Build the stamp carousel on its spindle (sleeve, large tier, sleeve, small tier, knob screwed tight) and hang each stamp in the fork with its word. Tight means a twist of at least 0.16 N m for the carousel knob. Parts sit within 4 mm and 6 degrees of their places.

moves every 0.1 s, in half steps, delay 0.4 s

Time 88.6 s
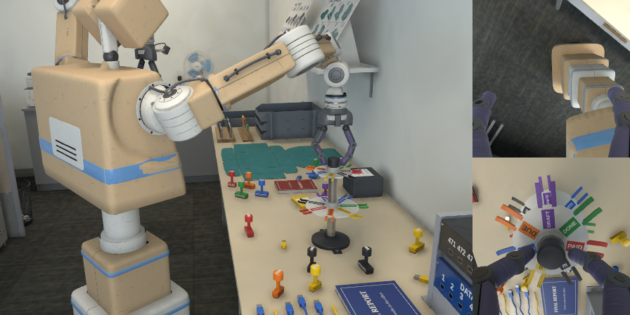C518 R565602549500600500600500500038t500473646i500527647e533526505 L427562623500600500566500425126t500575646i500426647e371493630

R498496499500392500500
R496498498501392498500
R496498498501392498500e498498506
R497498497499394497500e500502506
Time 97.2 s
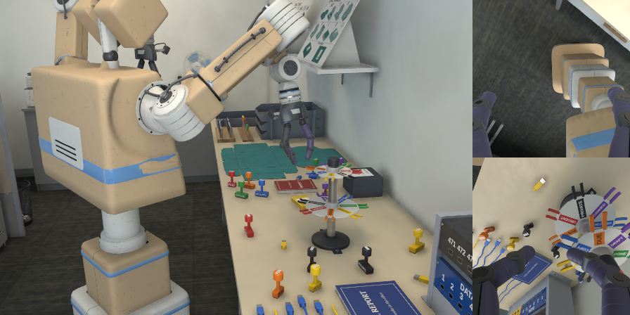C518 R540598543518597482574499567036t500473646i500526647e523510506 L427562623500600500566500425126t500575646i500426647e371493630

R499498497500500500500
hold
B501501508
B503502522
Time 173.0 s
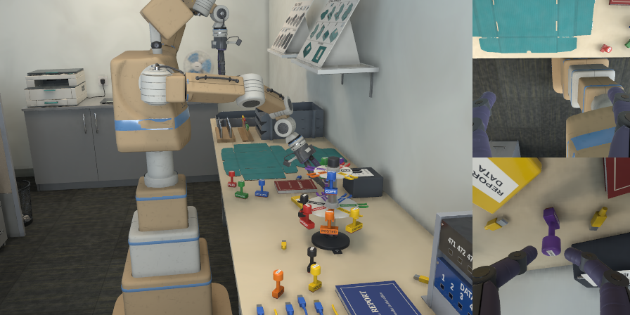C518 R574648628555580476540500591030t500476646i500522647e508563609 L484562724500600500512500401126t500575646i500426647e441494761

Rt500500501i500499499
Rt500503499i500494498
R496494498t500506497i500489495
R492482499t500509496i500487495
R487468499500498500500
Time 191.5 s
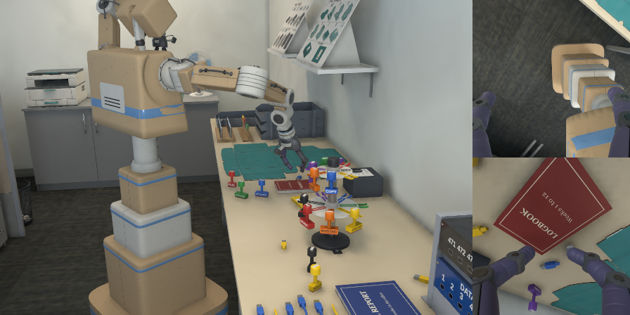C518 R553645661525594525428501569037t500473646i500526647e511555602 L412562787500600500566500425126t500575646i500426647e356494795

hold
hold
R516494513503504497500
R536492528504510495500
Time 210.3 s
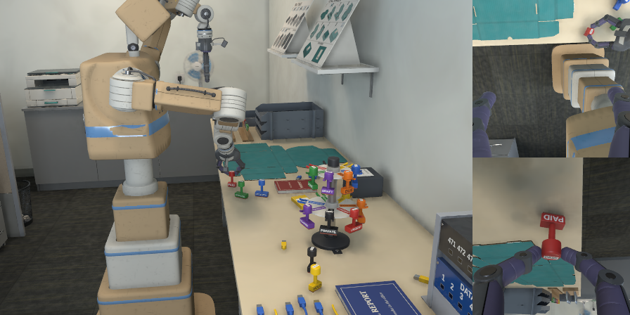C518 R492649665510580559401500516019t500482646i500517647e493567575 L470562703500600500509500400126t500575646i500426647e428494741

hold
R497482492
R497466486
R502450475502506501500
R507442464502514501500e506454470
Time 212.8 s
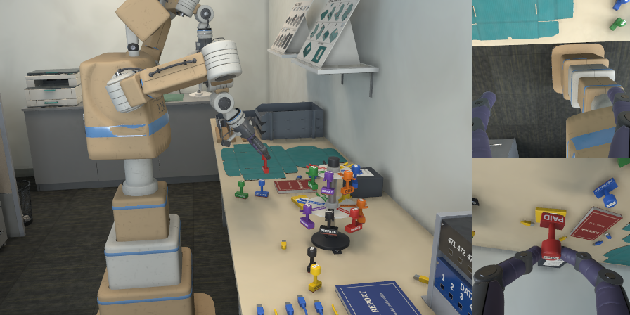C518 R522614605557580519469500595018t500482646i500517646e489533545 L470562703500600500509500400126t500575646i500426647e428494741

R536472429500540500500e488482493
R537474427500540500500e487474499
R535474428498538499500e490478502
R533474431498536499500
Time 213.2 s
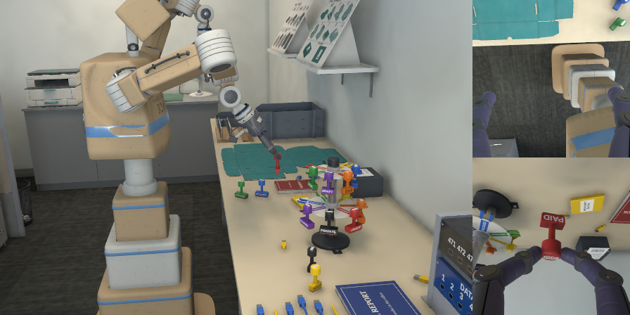C518 R530609589560580502497500600018t500482646i500517646e485526542 L470562703500600500509500400126t500575646i500426647e428494741

R528478443500532500500
R521482455500524500500
R510490476498512499500
R501494492498504499500
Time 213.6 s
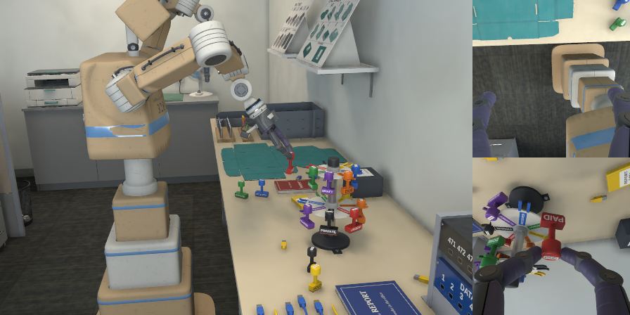C518 R537605575558580487522500597018t500482646i500517646e483522541 L470562703500600500509500400126t500575646i500426647e428494741

hold
hold
hold
hold
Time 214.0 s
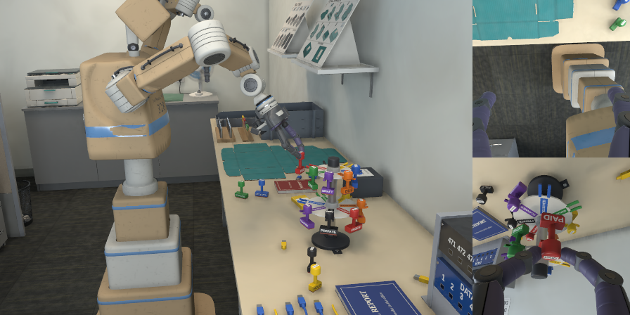C518 R543601564554580475542500591018t500482646i500517646e482522540 L470562703500600500509500400126t500575646i500426647e428494741

hold
R497498501
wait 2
R501500498498502499500
R506504496
R514506493499502497500
R518504488499502497500
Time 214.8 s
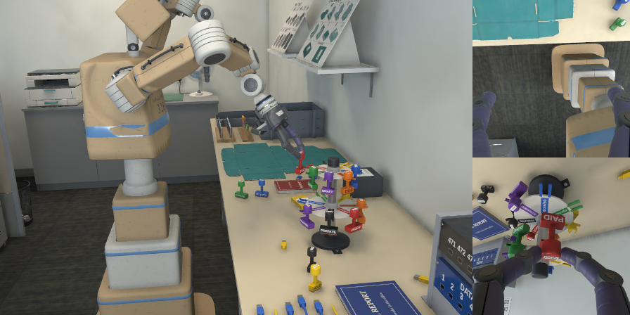C518 R543601564554580475542500591018t500482646i500517646e482522541 L470562703500600500509500400126t500575646i500426647e428494741

R523504481499502497500
R524504480
R520506483
R515508485
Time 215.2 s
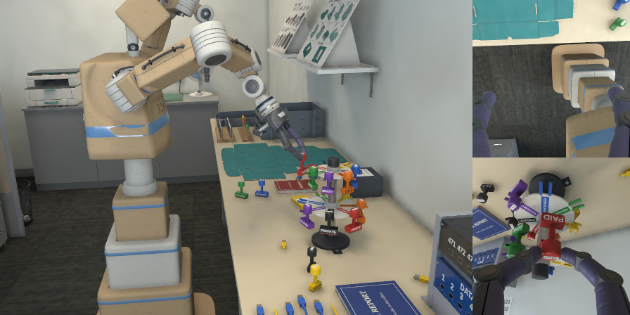C518 R545602563554580473543501590018t500482646i500517646e483523541 L470562703500600500509500400126t500575646i500426647e428494741

R508510490
R502508496t500507497i500491497
Rt500502499i500497499
R497496501t500499500i500501500
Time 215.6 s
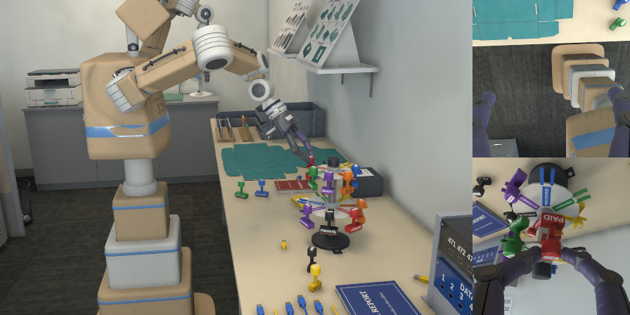C518 R549604560555579473544501590018t500482646i500517646e484525540 L470562703500600500509500400126t500575646i500426647e428494741

Rt500497500i500503500
Rt500495500i500505500
Rt500494500i500506500
Rt500496500i500504500
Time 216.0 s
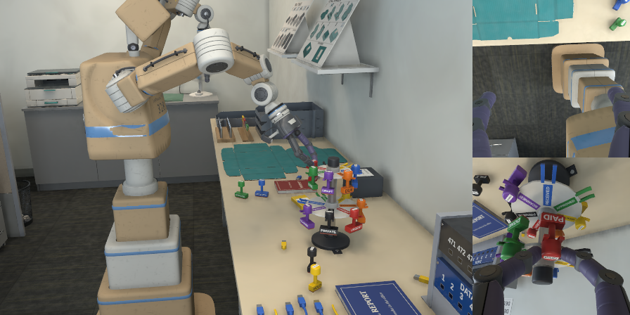C518 R551606558555579473544501590019t500482646i500517647e484527540 L470562703500600500509500400126t500575646i500426647e428494741

hold
R497496501
R491488505
R482480512500498500500t500498500i500503500
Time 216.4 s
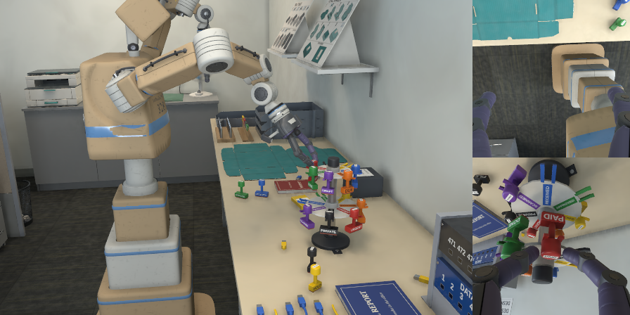C518 R551606558555579473544501590029t500477646i500522647e484526540 L470562703500600500509500400126t500575646i500426647e428494741

R472484530499490502500
R466494544501482503500e497486507
R464512561502474505500
R466528570501470507500
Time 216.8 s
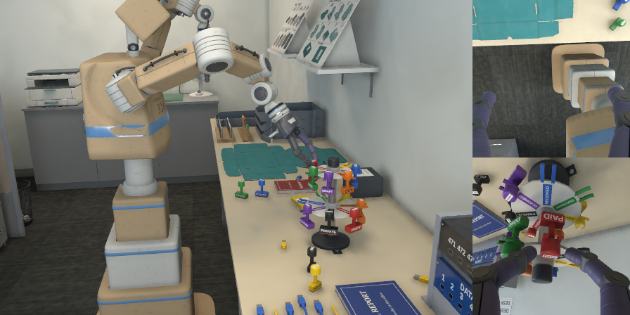C518 R551605559555579473544501590032t500475646i500524647e484526540 L470562703500600500509500400126t500575646i500426647e428494741

R465538579501466507500
R466536581503464508500
R464538580503462508500
R465538579501462507500e515518521
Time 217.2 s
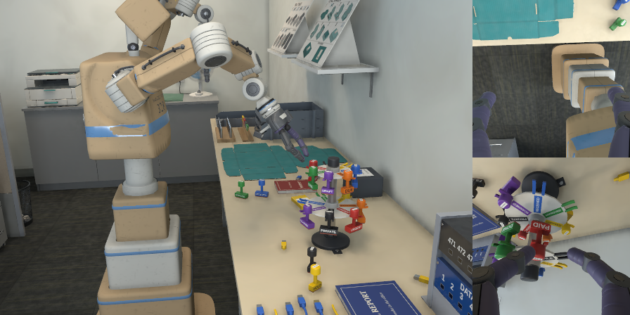C518 R546603566557579478535501593037t500473646i500526647e483523541 L469562703500600500509500400126t500575646i500426647e428494741

R464538580501462507500e515518526
R464538580501462507500e516522528
R466538581501462507500e517526531
R468538577500464506500
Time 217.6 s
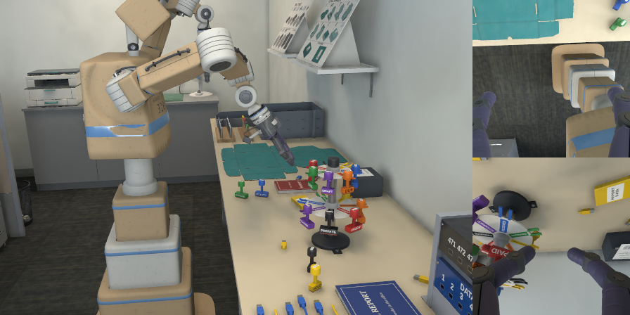C518 R539611582556583492512501599037t500473646i500527647e486527544 L470562703500600500509500400126t500575646i500426647e428494741

R467538579500464506500
R467538579500464506500
R468536577499464508500
R467538579497462507500
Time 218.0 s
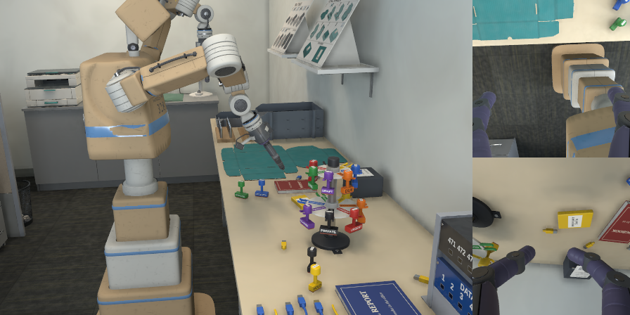C518 R531621601551586509481501598037t500473646i500527647e490531551 L470562703500600500509500400126t500575646i500426647e428494741

R468536576498464506500e509526551
R469536574498466506500
R473528560498472504500
R480518543501480503500
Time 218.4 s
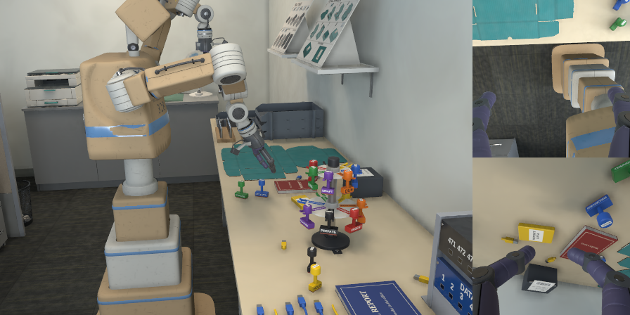C518 R524630618542588520456501590037t500473646i500527647e493537559 L470562703500600500509500400126t500575646i500426647e428494741

R489508521501488503500
hold
hold
hold
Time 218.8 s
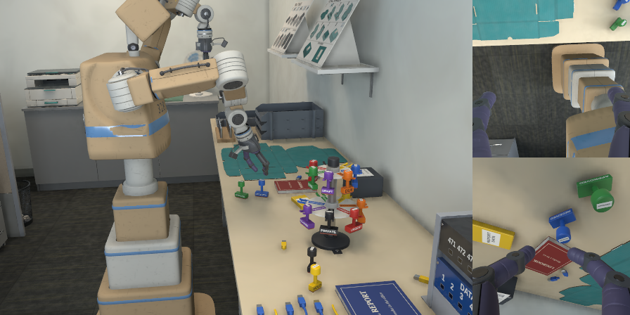C518 R517638634533591527436501577037t500473646i500527647e494543570 L470562703500600500509500400126t500575646i500426647e428494741

hold
hold
R499496497
hold
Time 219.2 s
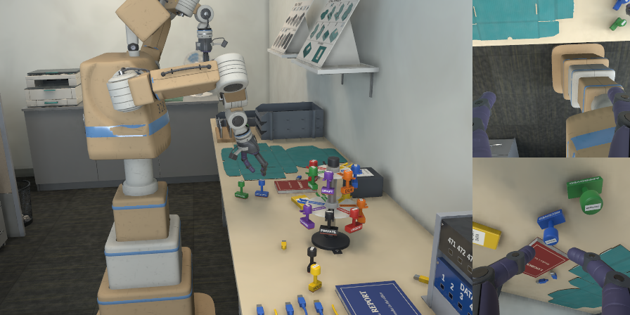C518 R516639637530591528432500573037t500473646i500527647e494544571 L470562703500600500509500400126t500575646i500426647e428494741

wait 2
R502508501
R506520502501500498500
R508532508
R511536511t500505500i500495500
R511534509
R508526506t500505500i500494500
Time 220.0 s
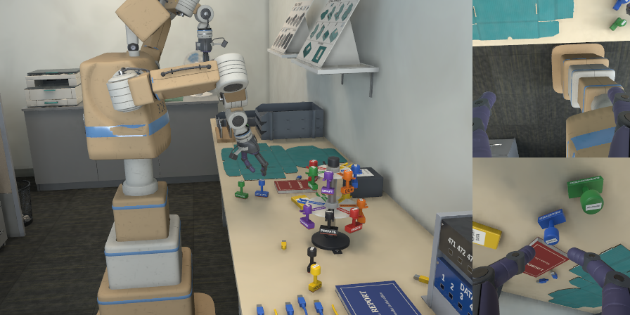C518 R516639637531591529432500574037t500473646i500527647e494544571 L469562703500600500509500400126t500575646i500426647e428494741

R503514503t500505500i500494500
R500504500t500505500i500494500
Rt500505500i500494500
Rt500502500i500499500
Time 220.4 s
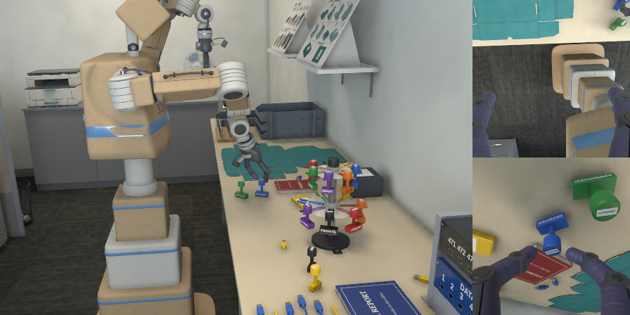C518 R519647639531591529432500573030t500477646i500524647e495551574 L470562703500600500509500400126t500575646i500426647e428494741

Rt500503499i500494498
Rt500506498i500489496
R499496497t500508496i500486494
R495482496
R492468492t500509497i500486495e499470497
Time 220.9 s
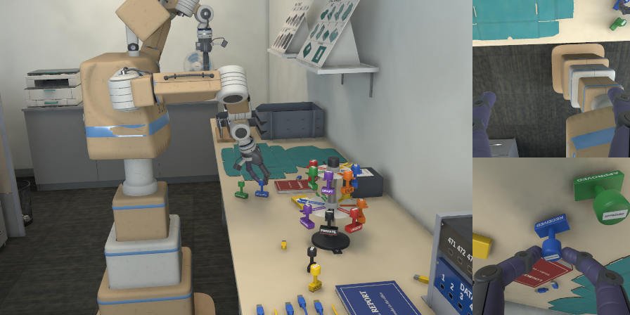C518 R519649639531591529432500573020t500482646i500519647e494553575 L469562703500600500509500400126t500575646i500426647e428494741

R494458482498506499500e496464488
R497456471500514500500i500487496e499468482
R503466458500524500500
R508476449500532500500
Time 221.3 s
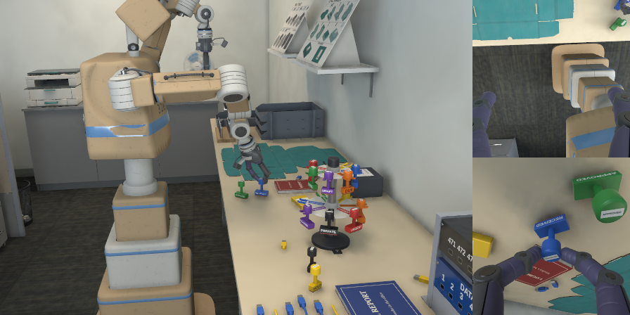C518 R519648639531591529432500573018t500482646i500517646e494552574 L470562703500600500509500400126t500575646i500426647e428494741

R511482444500536500500
R512484440500540500500
R511486442500538500500
R512486440500538500500
